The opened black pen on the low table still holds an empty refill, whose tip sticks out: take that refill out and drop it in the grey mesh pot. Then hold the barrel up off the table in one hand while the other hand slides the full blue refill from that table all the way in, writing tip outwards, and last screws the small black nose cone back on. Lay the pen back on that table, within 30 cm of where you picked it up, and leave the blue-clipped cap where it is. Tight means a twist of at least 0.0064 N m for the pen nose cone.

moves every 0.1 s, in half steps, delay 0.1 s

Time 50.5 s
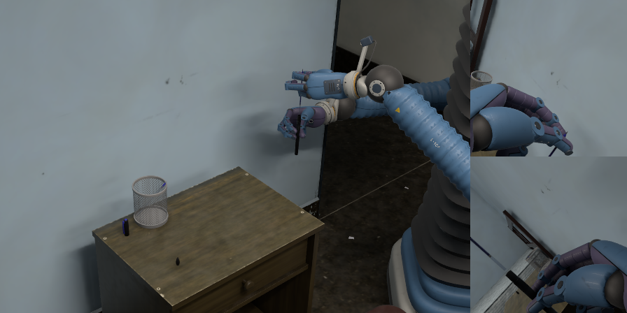C533 R545746663483499401401500517006t515531644i524552643m507552642r490536558e696742740 L546704661468535588593497536009t521465644i524448641m506433642r491468570e673742558

L501500499
hold
L503500500
L501502501
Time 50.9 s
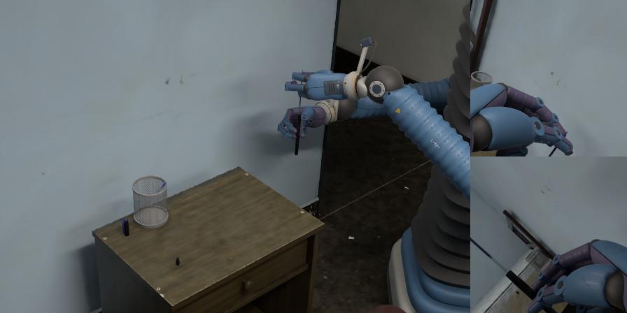C533 R545746663483499401401500517006t515531644i524552643m507552642r490536558e696742740 L546705661467535588593498536009t521465644i524448641m506433642r491468570e673742557

L501504501
L501506499
L501510499
L501516499
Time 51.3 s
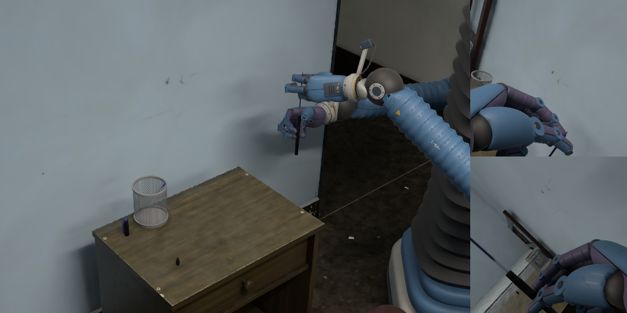C533 R545746663483499401401500517006t515531644i524552643m507552642r490536558e696742740 L546707661468535588593498536009t521465644i524448641m506433642r491468570e674742557

L501522499e511498494
L501530499e514498494
L503540500e518498495
L503546500e520500497
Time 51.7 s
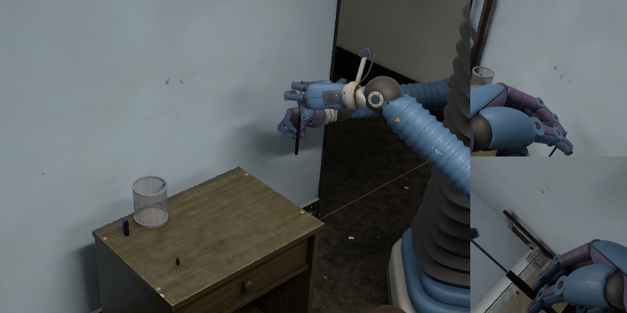C533 R545746663483499401401500517006t515531644i524552643m507552642r490536558e696742740 L546713661468535588593498536009t521465644i524448641m506433642r491468570e677741556

L503550500e521500498
L500550500e520498499
L500546500e517498499
L503540500e516498498
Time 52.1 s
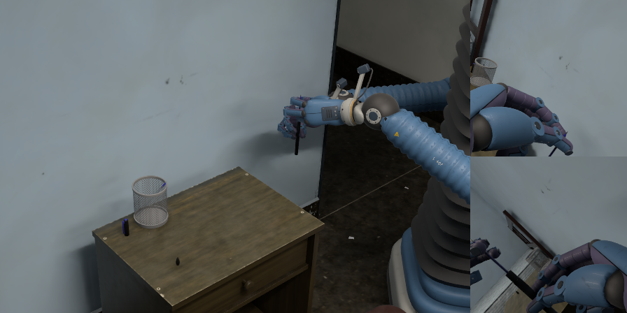C533 R545746663483499401401500517006t515531644i524552643m507552642r490536558e695742740 L546724661468535588593498536009t521465644i524448641m506433642r491468570e682741556

L503534500e511500500
L501524499e507500501
L501516499e506500503
L501510499e504500501
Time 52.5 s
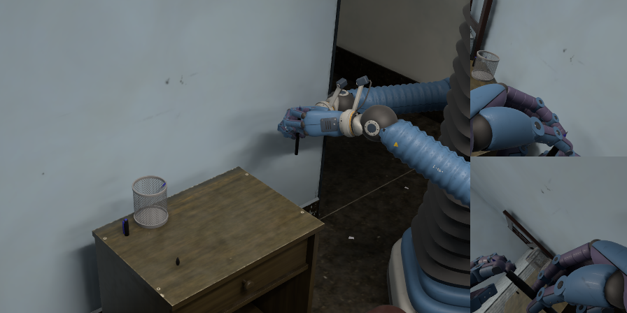C533 R545746663483499401401500517006t515531644i524552643m507552642r490536558e696742740 L546730661468535588593498536009t521465644i524448641m506433642r491468570e684741555

L501506501e501500501
hold
hold
L501498499
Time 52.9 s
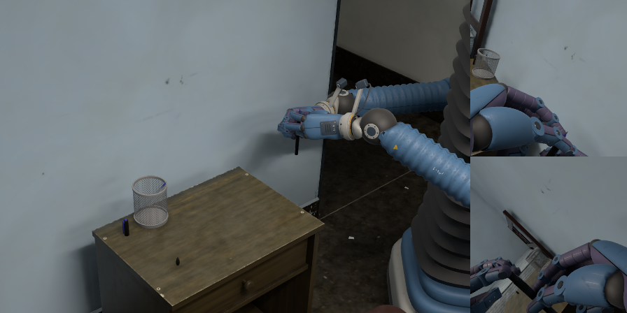C533 R545746663483499401401500517006t515531644i524552643m507552642r490536558e696742740 L546731661467535588593498536009t521465644i524448641m506433642r491468570e684741555

hold
hold
hold
Lt500498500i500501500m500499500
Lt501500500i500501500m499500500
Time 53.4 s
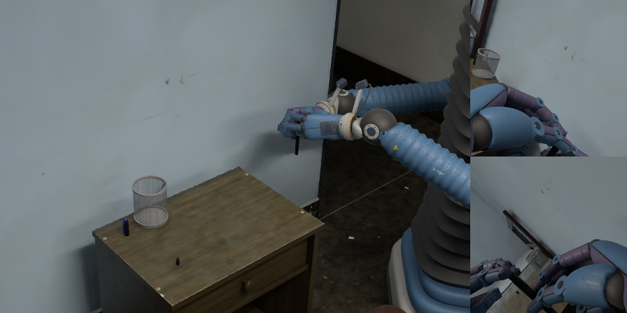C533 R545746663483499401401500517006t515531644i524552643m507552642r490536558e696742740 L546732661467535588593498536009t521465644i524448641m506433642r491468570e684741555

Lt500501500i500499500m500499500
Lt500501500
Lt500501500i500498500m501498500
Lt500502500m500498500
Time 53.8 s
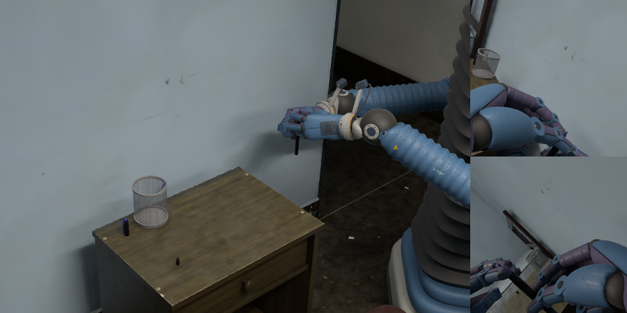C533 R545746663483499401401500517006t515531644i524552643m507552642r490536558e696742740 L546732661467535588593498536011t522466644i524447642m505432642r491468570e684741555

Lt500503501i500498500m500498500
Lt499504501i500497500m500499500
Lt496508500i500495500m500501500
Lt495507499m500502500
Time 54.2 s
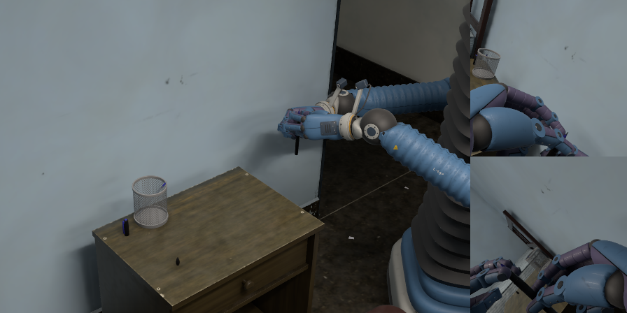C533 R545746663483499401401500517006t515531644i524552643m507552642r490536558e696742740 L546732661467535588593498536016t521469645i524445642m506430642r491468570e684741555

Lt495506499m500503500
Lm501503500
Lm501503500
Lt499501500m500503500
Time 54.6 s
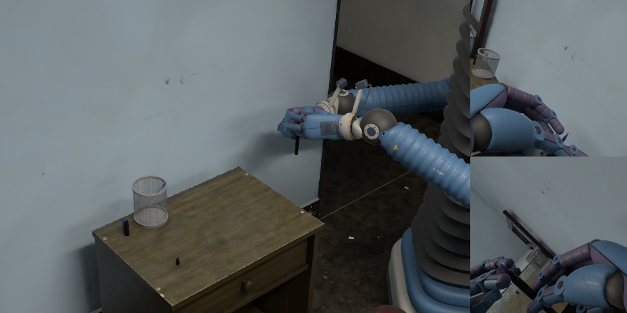C533 R545746663483499401401500517006t515531644i524552643m507552642r490536558e696742740 L546732661467535588593498536024t516476644i524440642m506433642r491468570e684741555

Lm500503500
L501494499m500503500
L504476493m500503500
L505456486m500503500
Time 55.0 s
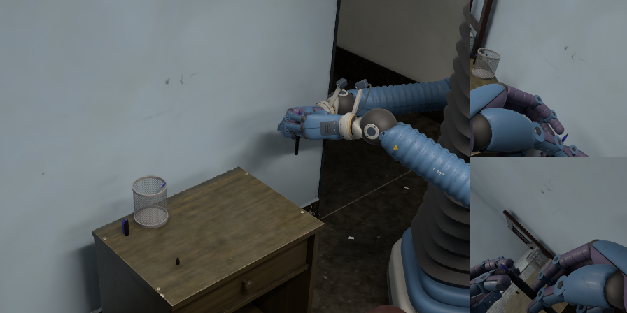C533 R545746663483499401401500517006t515531644i524552643m507552642r490536558e696742740 L546731661467535588593497536023t515477644i524440642m506437642r491468570e684741555

L503434473497500500500e481492471
L497426459493500499500e464488453
L475452439483502498500m500501500
L452490425476504497500
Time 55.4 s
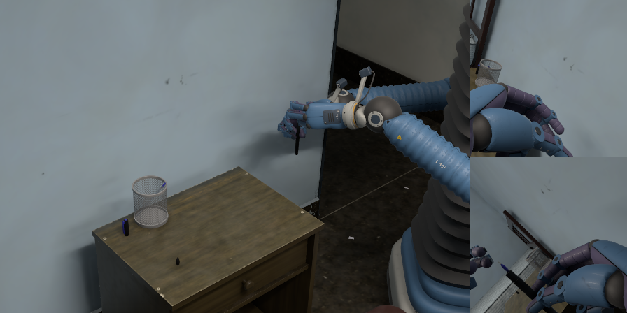C533 R545746663483499401401500517006t515531644i524552643m507552642r490536558e696742740 L546719654468539586593498536022t515477644i524440642m506439642r491468570e677738546

L436514419472504495500
L435522420470504497500e424456415
L437524421470504497500e428452422
L437522421470502497500e431452427
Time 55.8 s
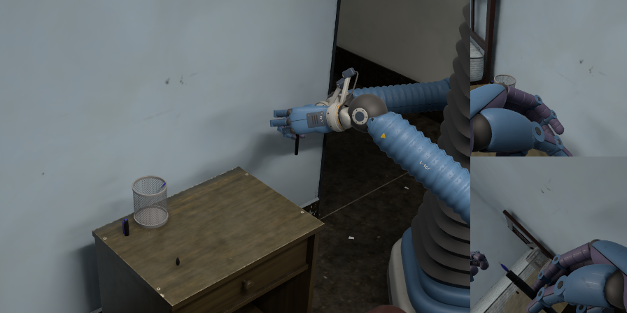C533 R545746663483499401401500517006t515531644i524552643m507552642r490536558e696742740 L533723637471556578594503533021t515477644i524440642m506440642r491468570e661730528

Rt503516499 L437524421469502495500e433452437
L438524423467504497500e437452444
R501496501 L437522424469504495500e439450451
L437522424469504495500e442452457
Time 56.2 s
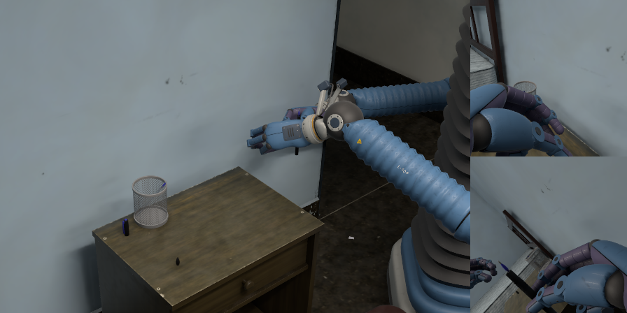C533 R545746663483499401401500517006t516531645i524552643m507552642r490536558e696742740 L520730620475573564595507529021t515477644i524440642m506440642r491468570e648719516

L437524424469502495500e445456465
L437524424469502498500e448458471
L437524424469504498500
L437524424470504497500
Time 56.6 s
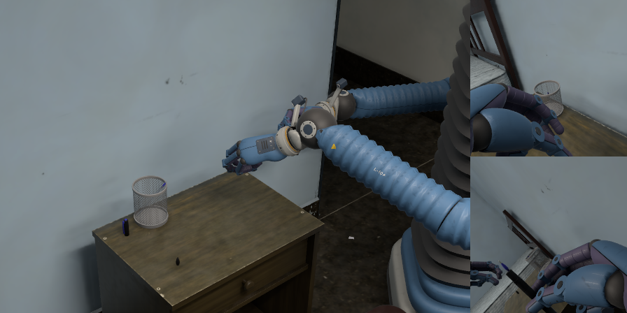C533 R545746663483499401401500517006t516531645i524552643m507552642r490536558e696742740 L507736603478585547596511525021t515477644i524440642m506440642r491468570e637710509

L437524424469502495500
L435524426469502495500
L435524426469504495500
L437524424470504497500
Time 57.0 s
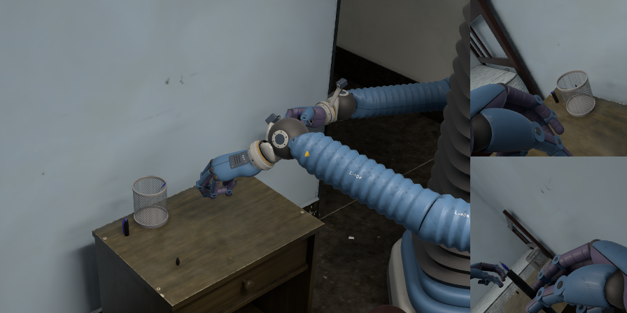C533 R545746663483499401401500517006t516531645i524552643m507552642r490536558e696742740 L493743586482594528597512521021t515477644i524440642m506440642r491468570e627704507

L438526426469504498500
L438528426469502498500e453476506
L443532433470502497500
L450538439474502498500
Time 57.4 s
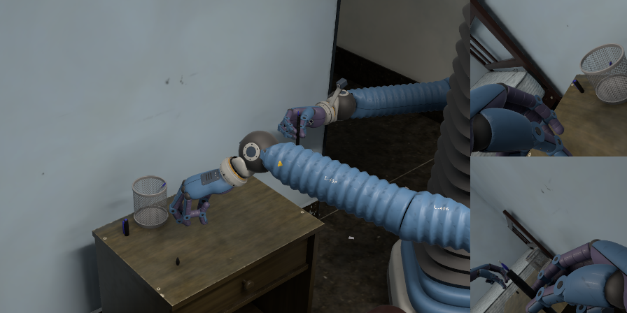C533 R546746663483499401401500517006t516531645i524552643m507552642r490536558e696742740 L482749572485598510598513516021t515477644i524440642m506440642r491468570e620700508

Rt501516499 L469544463484502499500
L487542485
L499526499497500500500
hold
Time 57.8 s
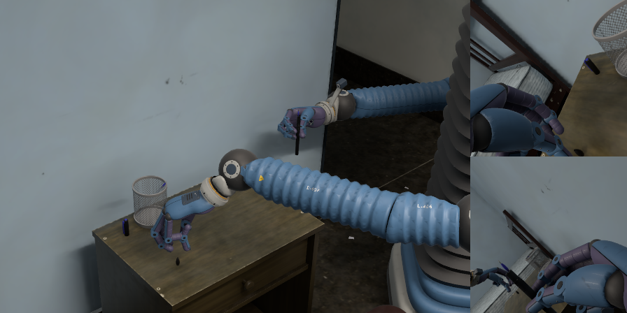C533 R545746663483499401401500517006t516531645i524552643m507552642r490536558e696742741 L474759562487599498598514513021t515477644i524440642m506440642r491468570e615699511

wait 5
L501494501
hold
hold
hold
L501508501t500497500i500503500m500503500
